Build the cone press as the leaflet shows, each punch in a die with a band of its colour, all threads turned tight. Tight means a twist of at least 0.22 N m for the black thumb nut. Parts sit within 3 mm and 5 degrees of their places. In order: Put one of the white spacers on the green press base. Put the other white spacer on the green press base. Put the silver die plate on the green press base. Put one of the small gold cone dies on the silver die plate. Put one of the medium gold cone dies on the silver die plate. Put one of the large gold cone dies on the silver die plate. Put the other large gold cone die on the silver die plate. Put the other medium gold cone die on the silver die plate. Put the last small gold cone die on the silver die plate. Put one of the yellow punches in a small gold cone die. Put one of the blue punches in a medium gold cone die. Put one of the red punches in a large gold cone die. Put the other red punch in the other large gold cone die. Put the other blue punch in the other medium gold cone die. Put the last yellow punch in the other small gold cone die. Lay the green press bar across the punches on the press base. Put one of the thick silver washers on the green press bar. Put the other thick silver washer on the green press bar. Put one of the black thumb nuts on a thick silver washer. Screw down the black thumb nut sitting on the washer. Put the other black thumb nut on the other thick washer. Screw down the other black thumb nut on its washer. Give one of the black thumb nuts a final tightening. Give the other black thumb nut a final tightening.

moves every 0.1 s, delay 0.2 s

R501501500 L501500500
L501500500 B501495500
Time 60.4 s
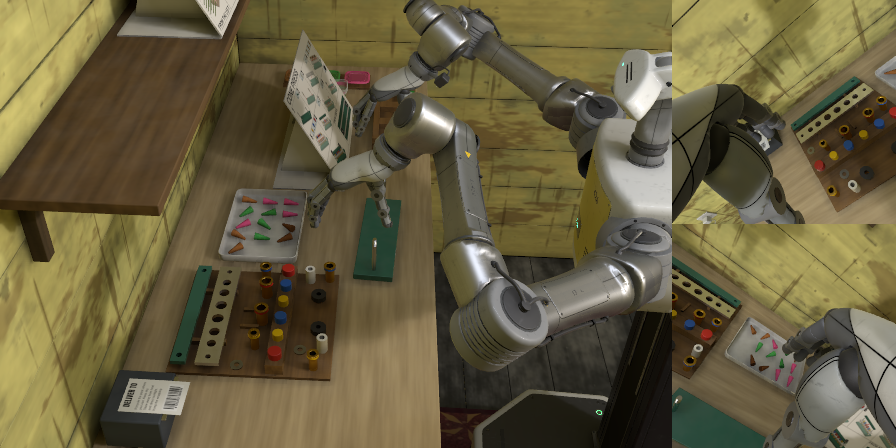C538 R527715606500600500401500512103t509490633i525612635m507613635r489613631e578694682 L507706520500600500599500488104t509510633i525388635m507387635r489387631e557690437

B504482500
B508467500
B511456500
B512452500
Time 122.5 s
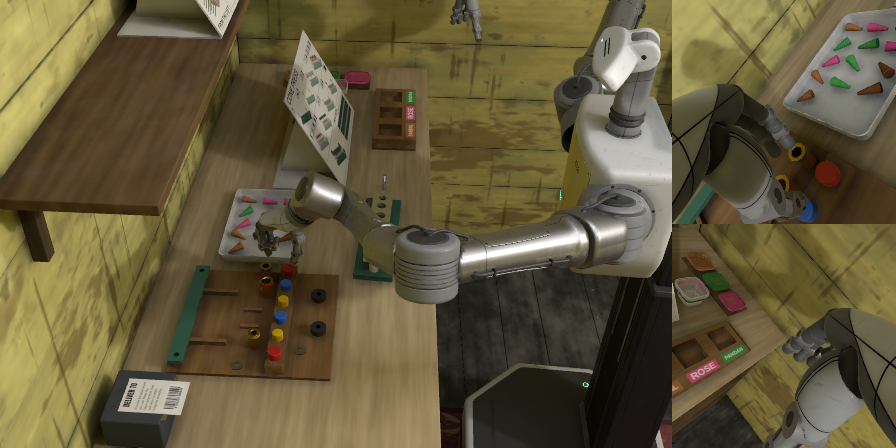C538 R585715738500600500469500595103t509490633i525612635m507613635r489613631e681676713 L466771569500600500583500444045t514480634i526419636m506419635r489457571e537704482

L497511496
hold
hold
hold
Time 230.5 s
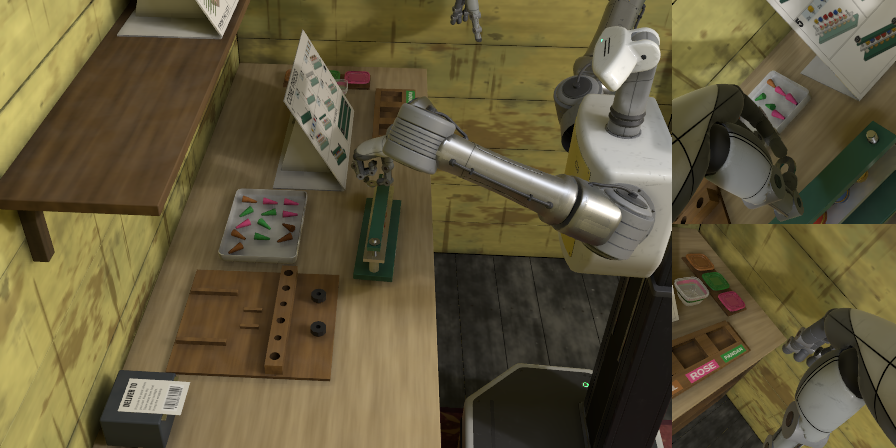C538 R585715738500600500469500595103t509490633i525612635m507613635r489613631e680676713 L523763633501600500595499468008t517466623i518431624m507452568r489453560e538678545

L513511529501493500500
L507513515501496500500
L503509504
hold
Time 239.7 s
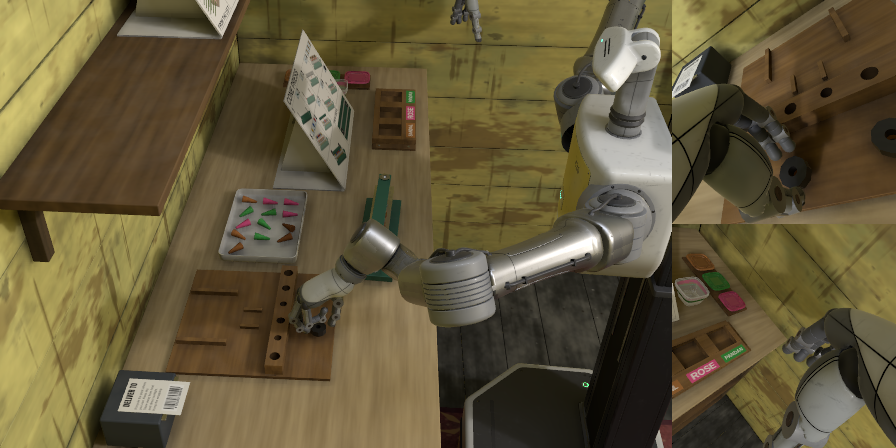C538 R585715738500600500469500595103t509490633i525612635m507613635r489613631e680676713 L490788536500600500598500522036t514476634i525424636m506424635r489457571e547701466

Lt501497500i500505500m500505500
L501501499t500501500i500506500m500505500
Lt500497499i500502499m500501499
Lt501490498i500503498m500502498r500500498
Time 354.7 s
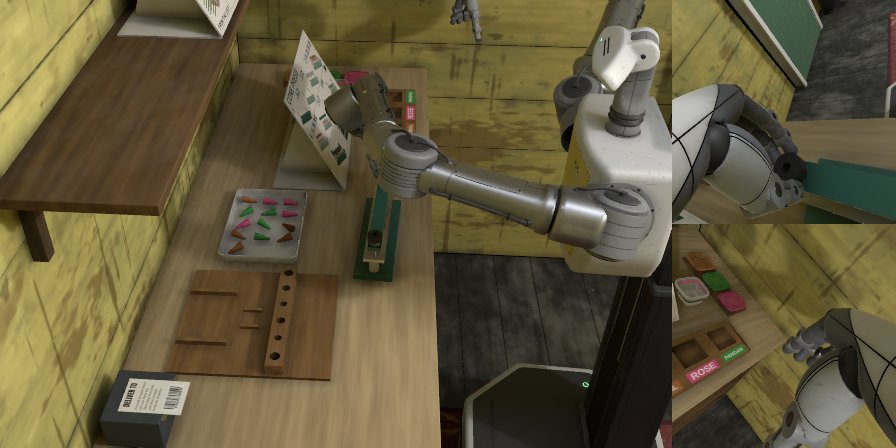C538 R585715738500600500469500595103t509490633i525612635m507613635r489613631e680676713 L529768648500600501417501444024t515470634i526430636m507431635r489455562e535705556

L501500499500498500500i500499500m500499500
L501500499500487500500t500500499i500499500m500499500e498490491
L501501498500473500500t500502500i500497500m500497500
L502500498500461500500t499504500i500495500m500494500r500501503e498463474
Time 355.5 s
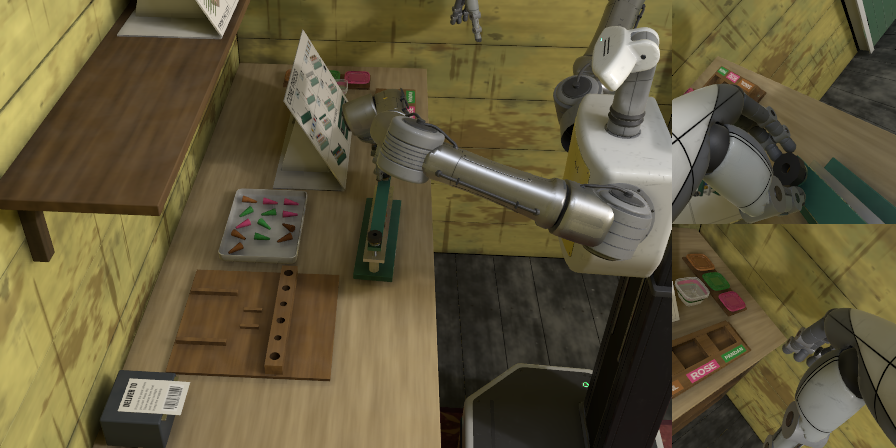C538 R585715738500600500469500595103t509490633i525612635m507613635r489613631e681676713 L529768648500600499462499408037t514477634i526424636m507424636r489456567e534690547

Lt500499500
hold
hold
hold
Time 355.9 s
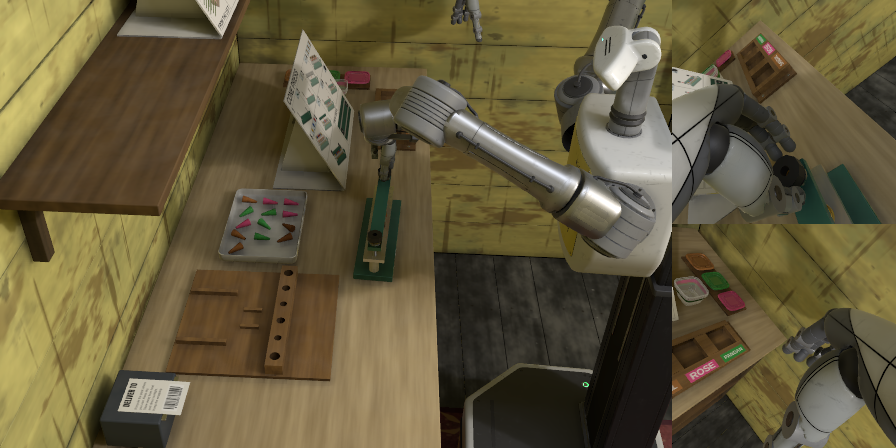C538 R585715738500600500469500595103t509490633i525612635m507613635r489613631e680676713 L529768648501600500486500401036t514476634i526423636m507423636r489456571e542673550

hold
hold
L502501499
hold
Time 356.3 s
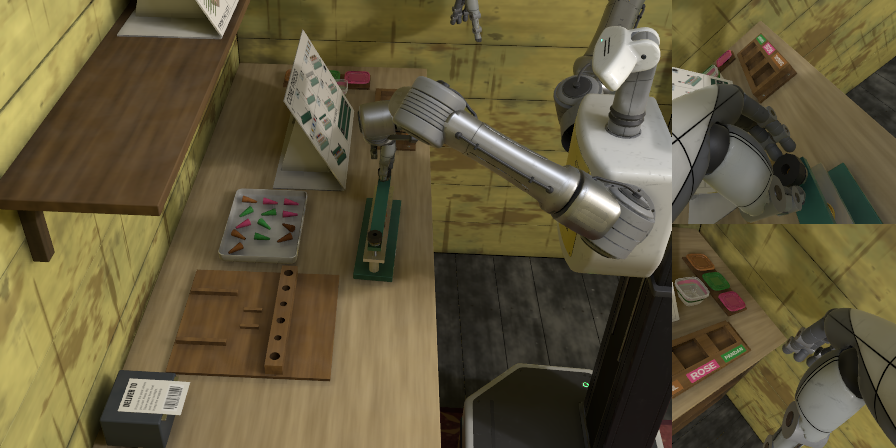C538 R585715738500600500469500595103t509490633i525612635m507613635r489613631e680676713 L529768648500600500486500401036t514476634i526423636m507423636r489456571e542673550

hold
L501500499
hold
Lt501497500i500505500m500504500
L500500499500501501500t501495500i500506500m500506500
L500500498500503501500i500506500
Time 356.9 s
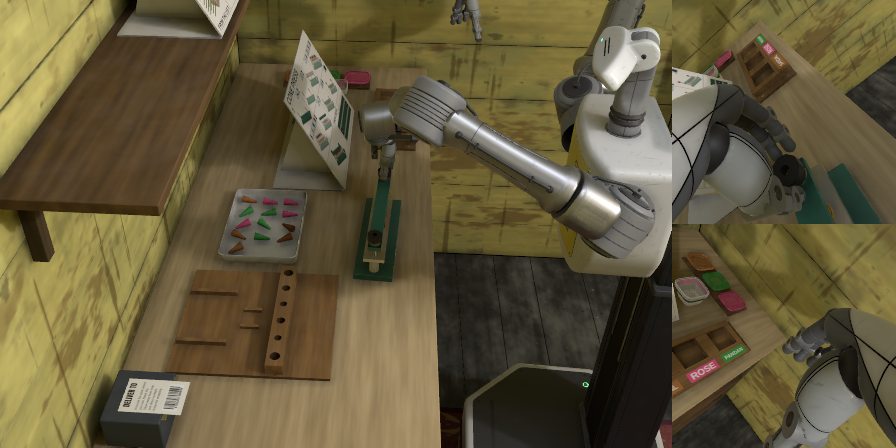C538 R585715738500600500469500595103t509490633i525612635m507613635r489613631e680676713 L530768648500600500486500401036t514475634i526423636m507423636r489456571e542673550

L500500498500504500500t500501500i500506500m500506500
L500501499500510500500i500506500m500501500
L500501499500520500500t501488497i499506498m500506497r500500499
L500501498500531500500t503474493i498510496m500510495r500500497e480555494
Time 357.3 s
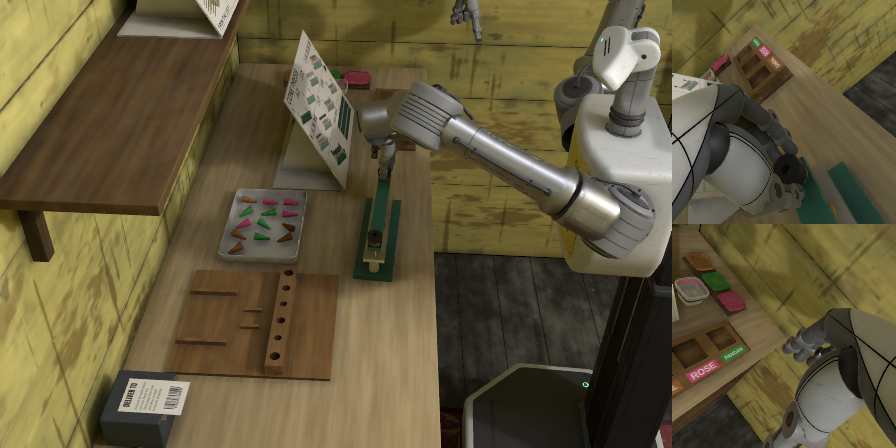C538 R585715738500600500469500595103t509490633i525612635m507613635r489613631e680676713 L529768648500600500481500402029t515474634i526429636m507429636r489456571e541675549

L500501498500539500500t504465488i497514494m500515493
L501500499500541500500t503468489i497516495r500500497e497546523
L501500500500536499500t503469489i497517494m499517493r500500497
L501500500500525499500t503470489i498517494r500500497
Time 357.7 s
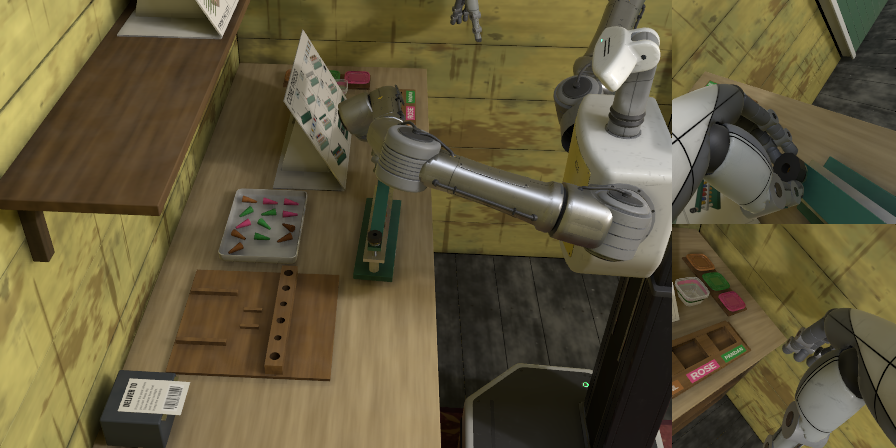C538 R585715738500600500469500595103t509490633i525612635m507613635r489613631e680676713 L529768648499600500438500421024t515470634i526430635m507429635r489456569e533695547

L501500500500513500500t503470488r500499497
Lt503470489r500499497
Lt502470489r500499497
Lt502470489r500499497
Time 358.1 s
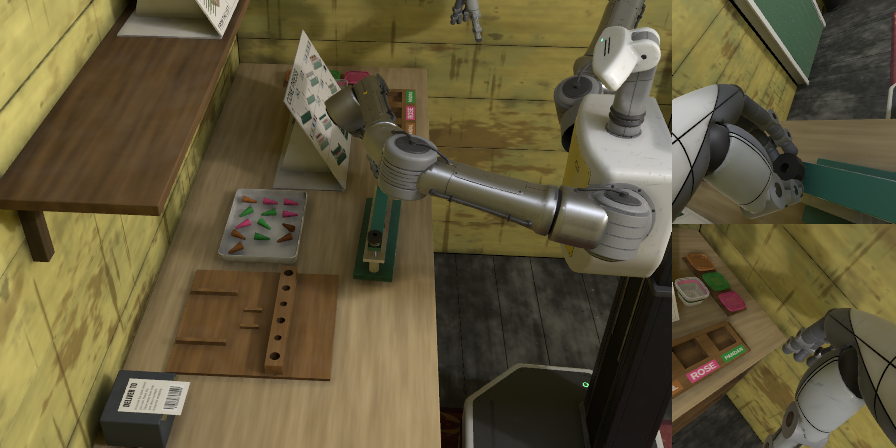C538 R585715738500600500469500595103t509490633i525612635m507613635r489613631e680676713 L529768647500600500418500442023t515469633i526431635m505430635r489456565e534705554

Lt501484496i499508498m501508497r500500499
L501500501500503501500t500499500i500499500m500501500r500500502
Lt500501500m500499500
Li500499500
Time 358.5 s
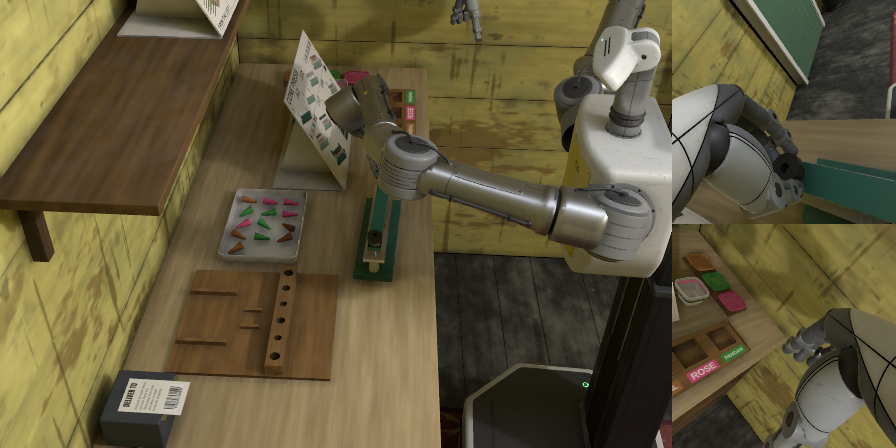C538 R585715738500600500469500595103t509490633i525612635m507613635r489613631e680676713 L529768647500600500418500442024t515470634i526431635m505429635r489455562e534705555

L502500501500494500500t500500499m500499500
L502500500500482500500i500499500m500499500e497486487
L502500499500471500500t500502500i500495500m500495500
L502500498500462500500t500502500i499493500m501496500r500501503e499464476
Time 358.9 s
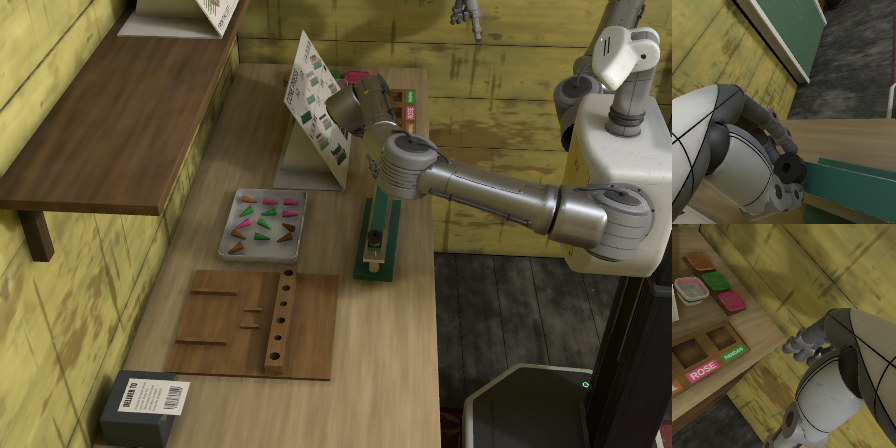C538 R585715738500600500469500595103t509490633i525612635m507613635r489613631e680676713 L529768648500600500421500438029t515473634i526429636m505428635r489455564e534704555

L502500498501461500500t499503500i499495500r500501505
L502500499501466501500t500501500i500498500m501499500r500501505e514448497
L502500499501476500500i500501500r500501504
L501499499501488500500
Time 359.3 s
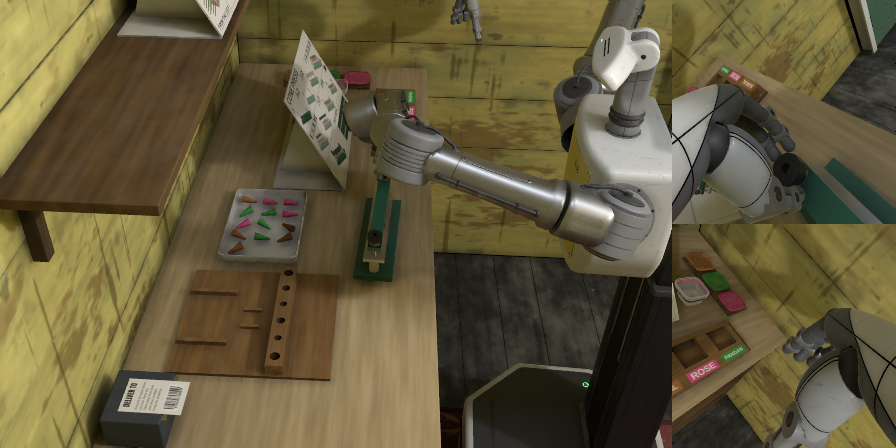C538 R585715738500600500469500595103t509490633i525612635m507613635r489613631e680676713 L529768648500600500462500408036t514476634i525422636m506424635r489456568e534691546

Lm501500500
hold
hold
hold
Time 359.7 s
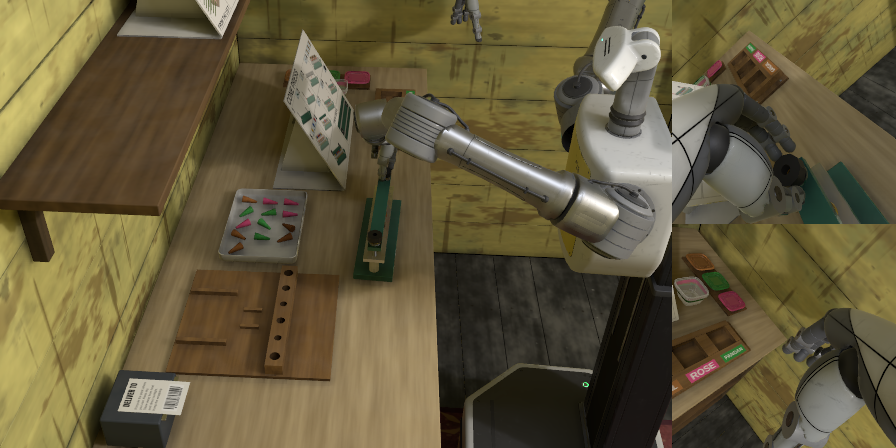C538 R585715738500600500469500595103t509490633i525612635m507613635r489613631e680676713 L529768648500600500477500403036t514475634i526424636m507424635r489457571e538679547

L502501500500501501500i500502500m500502500
L501501500499502500500t501496501i500505500m500505500
L501501499499504500500i500505500m500505500
L501500498500504500500i500506500m500505500
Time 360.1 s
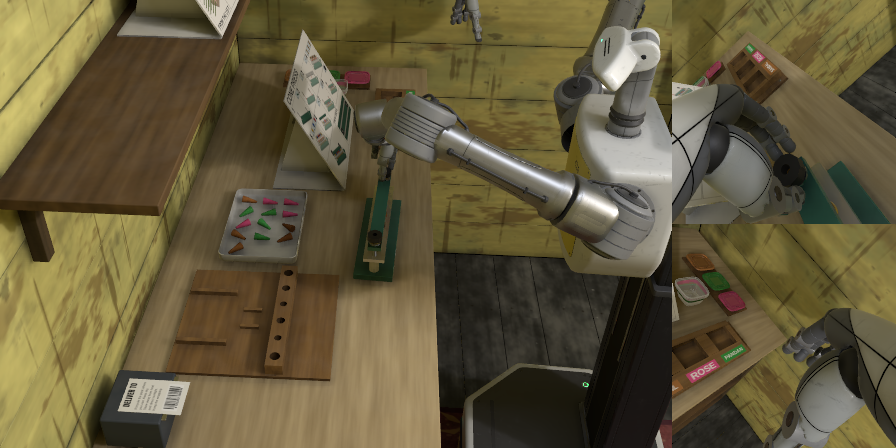C538 R585715738500600500469500595103t509490633i525612635m507613635r489613631e680676713 L529768648499600500476500403035t514475634i525425636m507425635r489457571e538679547

L500500499501503500500t500501500i500506500m500505500
L501501499500502500500i500506500m500501500
L501501499t501490498i499503499m500503498
L501501499500505500500t503476494i499507497m499508496r500499498
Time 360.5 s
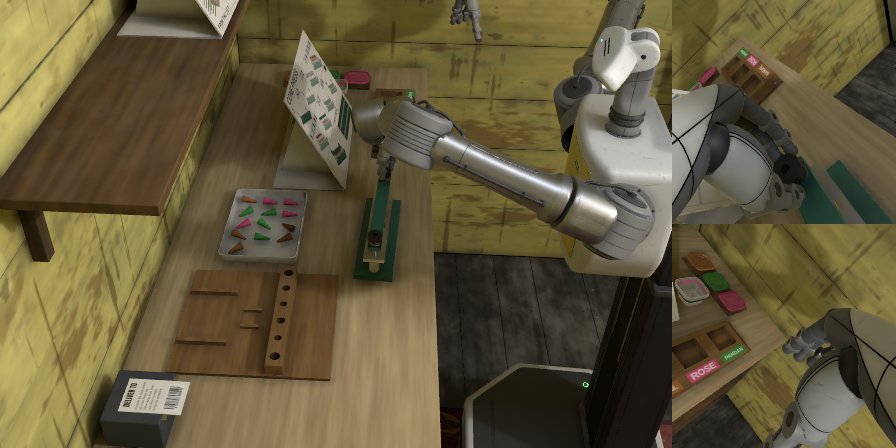C538 R585715738500600500469500595103t509490633i525612635m507613635r489613631e680676713 L529768648500600500472500404029t514475635i526430636m507429636r489457571e537682546

L501501499500525500500t503468490i498513495m499513494r500500497e489540502
L500500499500542500500t503469490i498514495m499513495
L501500499501534499500t503467488i498517494m500514494r500500497
Lt503469488i497520493r500500497
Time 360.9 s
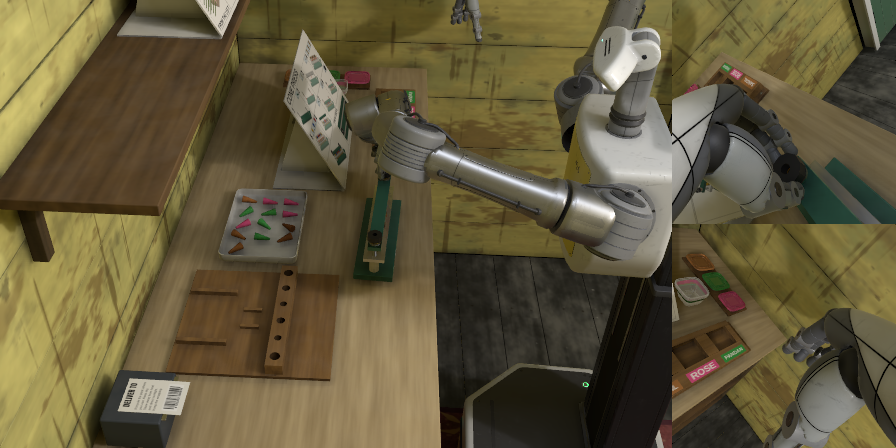C538 R585715738500600500469500595103t509490633i525612635m507613635r489613631e680676713 L529768648499600499450499413024t515471634i526430636m506431635r489457569e534690546

Lt502469489m500512495r500500497
Lt502469489r500499497
L503500498500502500500t501476492i499516495m500509496
Lt500492498i500505499m501503499r500500501
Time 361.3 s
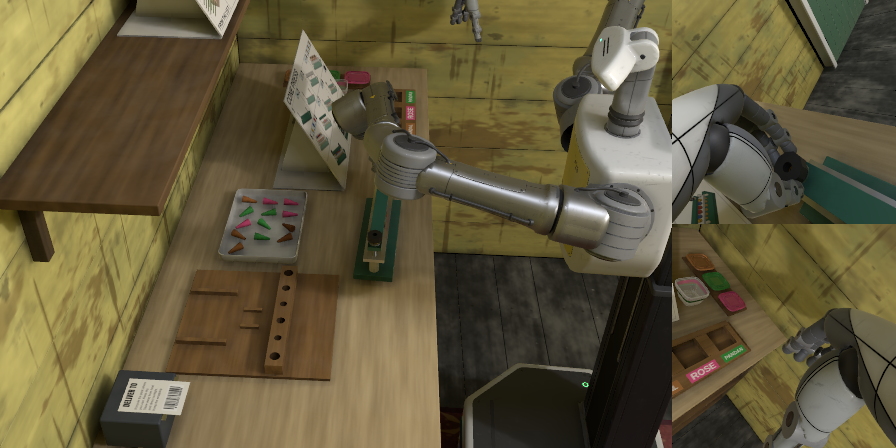C538 R585715738500600500469500595103t509490633i525612635m507613635r489613631e681676713 L529768648500600500434500425024t515470634i525429636m505432634r489457565e533701549

L503499498t500501500i501500500m501500500
Li500499500m501499500
L503497498i500499500
L503489498500500500500t500500499i499499500m500499500e503489502
L502480495500498500500t500502499i499497499m500498499e502484498
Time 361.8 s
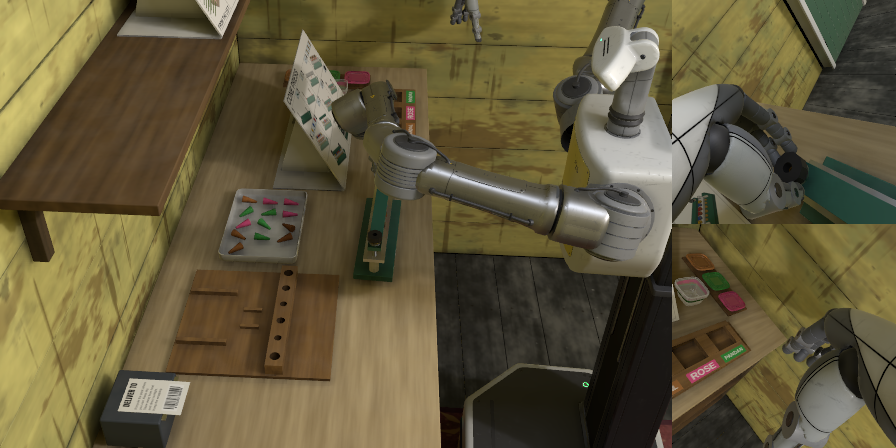C538 R585715738500600500469500595103t509490633i525612635m507613635r489613631e681676713 L529768648500600500433500426028t515473634i526427636m505431635r489456566e533701549

L499475482500494500500t499505499i500494499m500493499r500500502e499478481
L496476468500489500500t499508500i500491500m501489500r500500504
L494483458500485500500r500500504
L494491453500483500500m501495501r500500503e501471451
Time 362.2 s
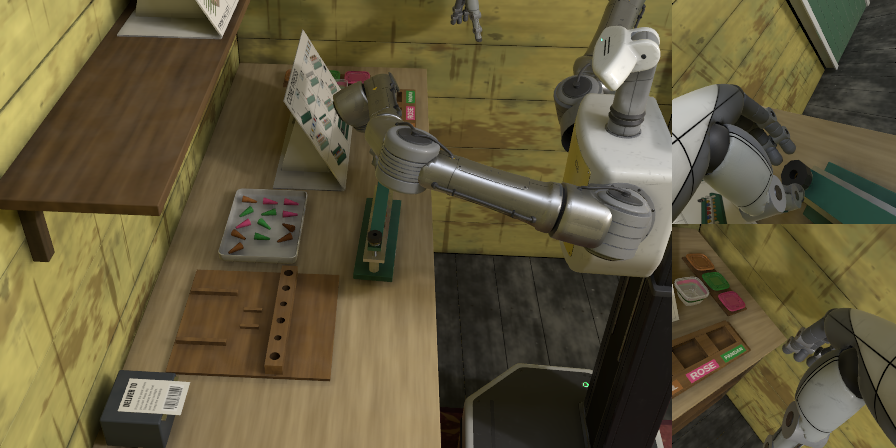C538 R585715738500600500469500595103t509490633i525612635m507613635r489613631e681676713 L529761645500600500436500423032t514475634i525425635m506428634r489457566e533694545

L495496449500483500500r500500502e505472449
L494498447500483500500e508474449
L494500445500484499500i501500500e511477450
L493500445500485499500
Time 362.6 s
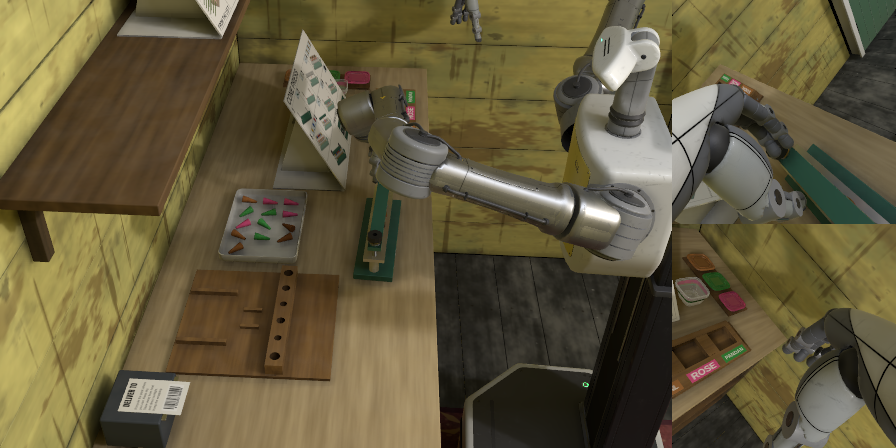C538 R585715738500600500469500595103t509490633i525612635m507613635r489613631e680676713 L526755626499600500456500410046t513481634i525418636m507418635r489457570e534682523

L493502446499484500500
L494503449499483500500e521476462
L495504453499484500500e521478469
L496506459499487500500e518484475
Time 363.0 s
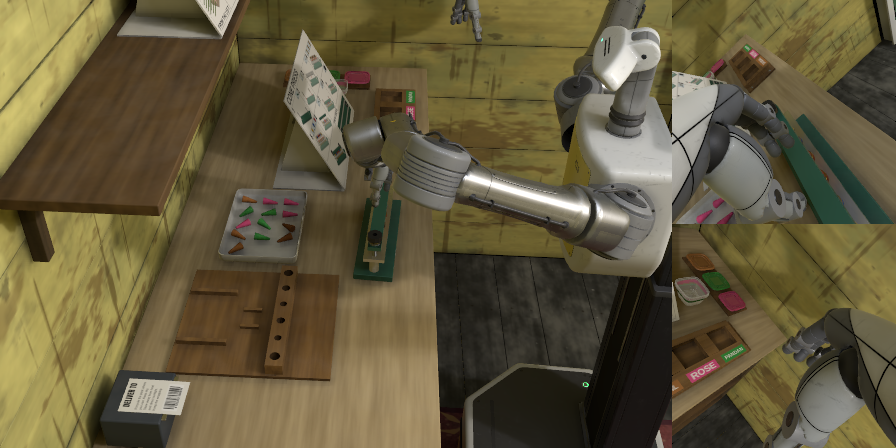C538 R585715738500600500469500595103t509490633i525612635m507613635r489613631e680676713 L523756601500600500481500402047t513481634i526418636m507418635r489457571e542670498

L497510470500491500500e511491485
L498513482500495500500e505495494
L499509491499497500500e501498499
hold
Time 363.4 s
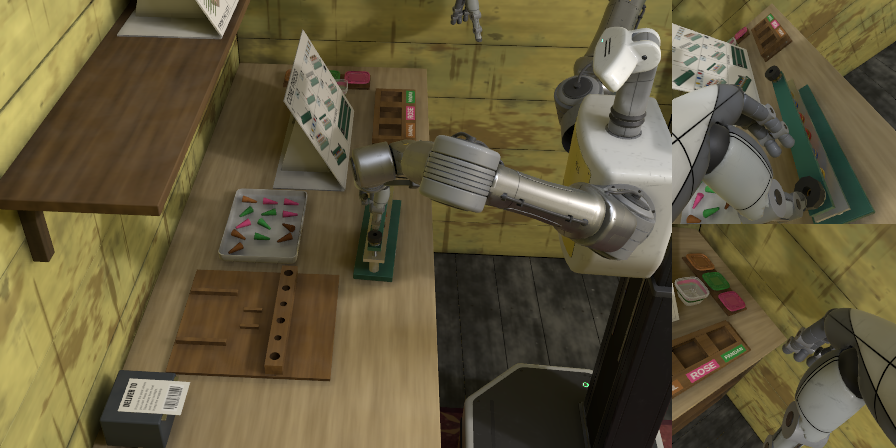C538 R585715738500600500469500595103t509490633i525612635m507613635r489613631e680676713 L521759586500600501498501400047t513481634i526418636m507418635r489457571e548665491

L501501499
hold
hold
hold
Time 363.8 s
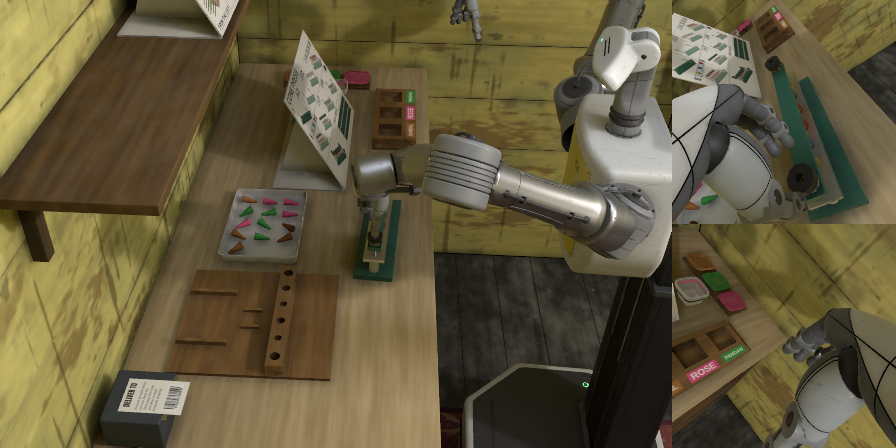C538 R585715738500600500469500595103t509490633i525612635m507613635r489613631e680676713 L521760585500600500500500400047t513481634i526418636m507418635r489457571e548665491

L500501499
L500502499
hold
hold
hold
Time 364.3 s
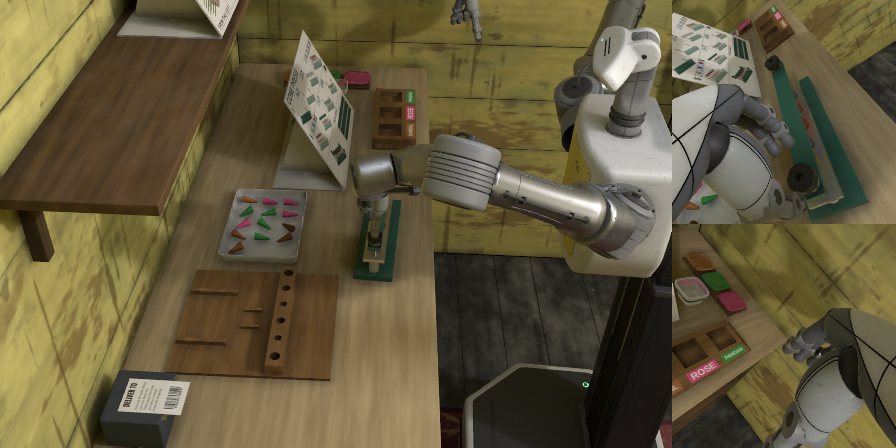C538 R585715738500600500469500595103t509490633i525612635m507613635r489613631e680676713 L521760585500600500500500400047t513481634i526418636m507418635r489457571e548665491

L501507498t500497501i500505500m500504500
L501513498t501495501i500506500m500505500
L501516499i500506500m500505500
L501514499t501495500i500506500m500505500
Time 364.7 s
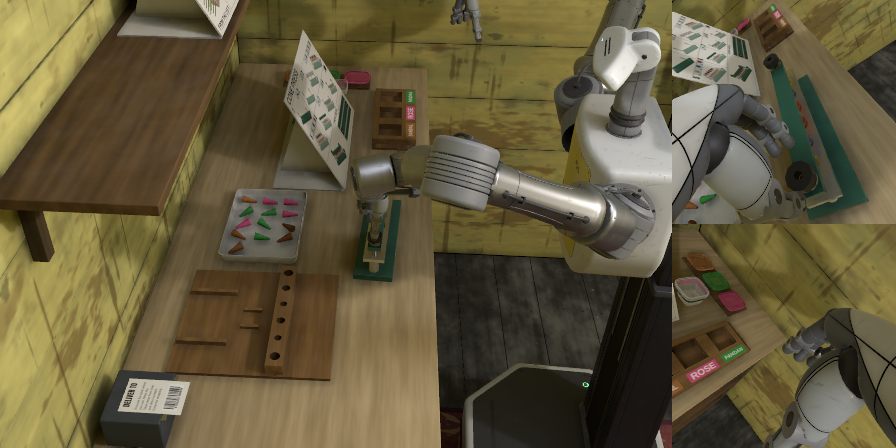C538 R585715738500600500469500595103t509490633i525612635m507613635r489613631e680676713 L521762584500600499500499400044t514480634i526420636m507420635r489457571e547665491

L501511499t501495500i500506500m500505500
L501507499t501495500i500507500m500505500
L501503499501501501500t501495500i500507500m500505500
L501501499500502500500t500498500i500501500m500505500
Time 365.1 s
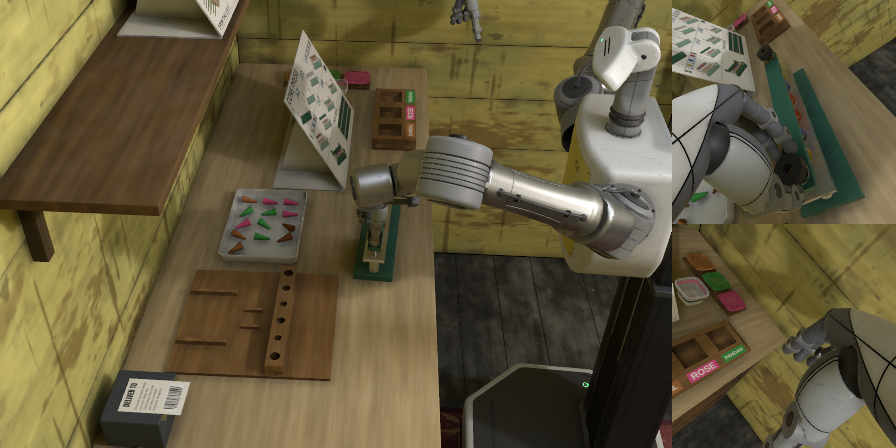C538 R585715738500600500469500595103t509490633i525612635m507613635r489613631e680676713 L521767585500600500500500400029t515473635i526428636m507427635r489457571e545667493

L501502499500504500500t500499499m500506499
L501502498500504500500t501487497i498509498m500505498r500500499
L501501498500504500500t503474492i498515495m500510495r500500497
L501501499500505500500t504466487i497520493m499514493
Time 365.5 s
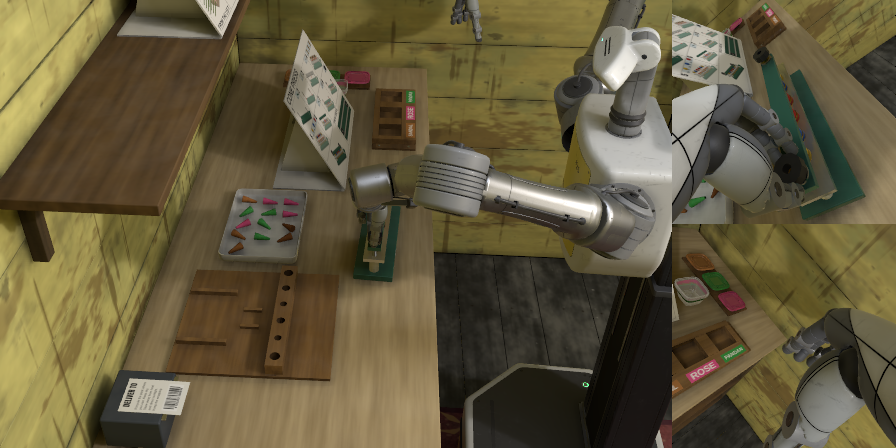C538 R585715738500600500469500595103t509490633i525612635m507613635r489613631e680676713 L521768585500600500496500400027t515473635i526429636m507430636r489457571e545669492

L501501499500515500500t503467488i497520493r500500497e490529491
L501501499500528500500t503472490i497517494m499511495r500500497
L501501498500541500500t503471490i497518494m500512495r500500497e481549502
L501501499500549500500t503468488i496519494m500513495r500499497
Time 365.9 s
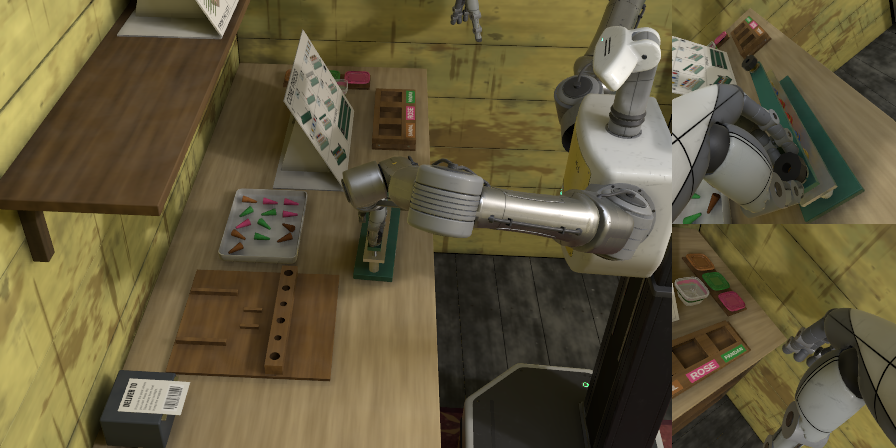C538 R585715738500600500469500595103t509490633i525612635m507613635r489613631e680676713 L521768585499600499480499402024t515470634i527430636m506431635r489457568e542676488

L501501499500552499500t503469488i496520493m500514494r500499497e480534532
L501501499500552499500t503469488r500499497
L501501499499546500500t503469488i497521493r500499497e487516540
L501501499499536500500t503469488
